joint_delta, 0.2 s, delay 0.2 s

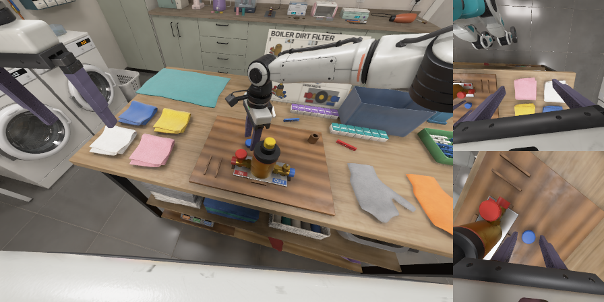R joints 102 9 -120 68 113 -69 127, 544 -61 45, 0 0 -100, 97 26 0, 60. L joints -21 123 35 108 122 -90 34, 387 341 261, 0 0 -100, 0 100 0, 128. Torso joints 366. Camera 145 5 488, 61 4 -79, 6 -100 0

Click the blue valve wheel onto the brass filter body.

R489498498497493508501466
